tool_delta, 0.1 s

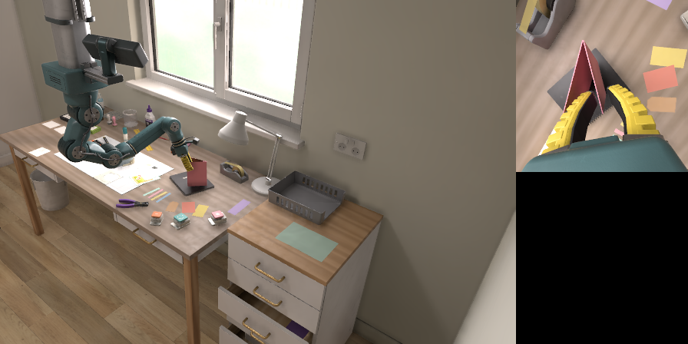R -275 978 1674, 33 94 4, 15 -1 -99, 22. Base. Camera 1048, 3 51 86, 100 -5 0

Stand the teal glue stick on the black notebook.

R500500482500500500499 B500500500
